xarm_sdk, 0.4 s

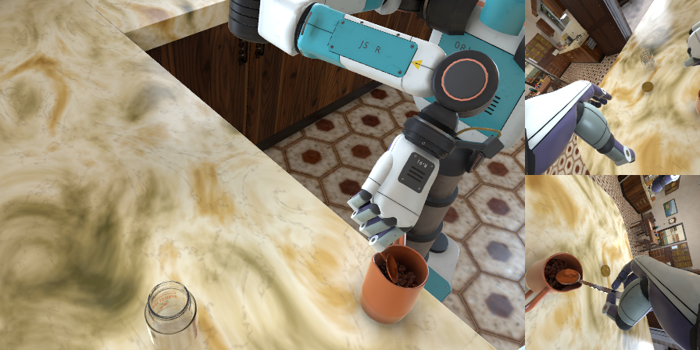R 444 74 174, 16 -35 -92, 85 52 -5, 0, tips 18 36 104, 19 58 104, 7 32 70, -8 29 64, -17 31 57. L 527 312 285, 0 0 -100, -87 50 0, 93, tips 15 10 122, 21 -103 119, 4 -105 123, -13 -106 119, -28 -102 98. Camera 810 234 658, -48 -48 -73, -75 65 6
right.set_servo_cartesian([443.9, 73.8, 174.3, -176.9, 22.8, 122.4])
right.set_gripper_position(0)
right.move_thumb(17.7, 36.1, 104.5)
right.move_index(18.9, 58.3, 103.9)
right.move_middle(6.8, 32.4, 70.5)
right.move_ring(-8.1, 29.3, 64.3)
right.move_little(-17.3, 31.2, 56.9)
left.set_servo_cartesian([526.5, 312.3, 284.5, 179.9, 0.0, -119.8])
left.set_gripper_position(850)
left.move_thumb(15.0, 9.7, 122.0)
left.move_index(21.2, -103.4, 119.1)
left.move_middle(4.0, -104.9, 122.9)
left.move_ring(-12.5, -105.6, 119.4)
left.move_little(-28.3, -101.5, 98.4)

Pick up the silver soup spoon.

right.set_servo_cartesian([437.3, 82.2, 148.7, -176.7, 19.2, 122.4])
right.move_thumb(18.0, 41.3, 101.5)
right.move_index(19.9, 52.6, 100.6)
right.move_middle(6.8, 32.4, 70.3)
right.move_ring(-8.7, 29.4, 63.5)
right.move_little(-16.3, 31.0, 57.8)
left.set_servo_cartesian([526.6, 311.9, 284.3, 179.9, 0.0, -119.8])
